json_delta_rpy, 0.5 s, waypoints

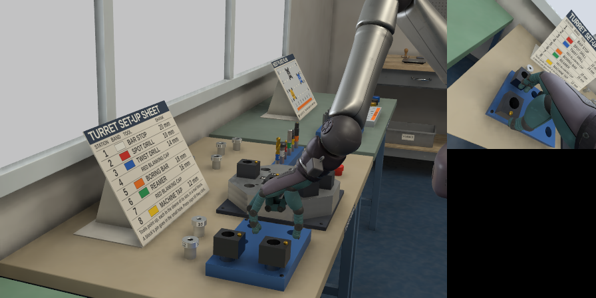R 398 397 118, 0 0 -100, 99 17 0, 68, tips 15 5 125, 24 88 126, 6 88 126, -10 40 66, -21 39 59. Base. Camera -32 1379 590, 48 -84 -27, -87 -50 2

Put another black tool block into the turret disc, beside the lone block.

{"arm": {"position": {"x": 0.5, "y": 0.3, "z": -38.5}, "grip": 0.61, "thumb": {"thumb_x": 0.0, "thumb_y": 4.0, "thumb_z": 0.0}, "index": {"index_x": 0.0, "index_y": -5.0, "index_z": 0.0}, "middle": {"middle_x": 0.0, "middle_y": -5.0, "middle_z": 0.0}, "ring": {"ring_x": 0.0, "ring_y": 0.0, "ring_z": -0.7}, "little": {"little_x": 0.7, "little_y": 0.1, "little_z": -0.5}}}
